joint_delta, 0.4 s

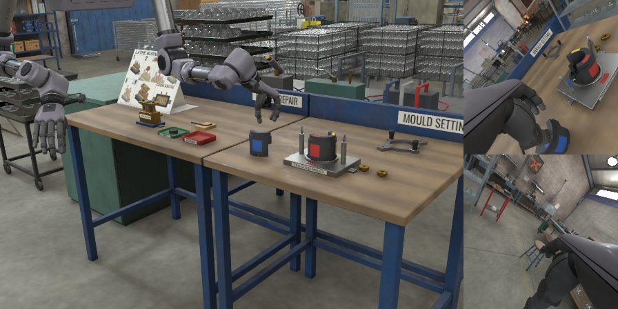R joints -42 12 130 150 45 -130, 282 -264 142, 26 -14 -95, 87 -40 30, 96, tips 15 -12 123, 26 105 124, 5 106 125, -16 106 122, -40 102 103. L joints 10 -1 82 -39 -92 78, 446 369 140, -12 2 -99, -15 -99 0, 37, tips 15 -21 125, 23 -73 126, 5 -73 125, -11 -40 66, -27 -38 59. Torso joints 627. Base. Camera 1571 -643 552, -75 57 -33, 62 79 -4

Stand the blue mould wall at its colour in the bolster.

L502492486517397756499t500500500i500500500m500500501r500500500l500500499 B500500500
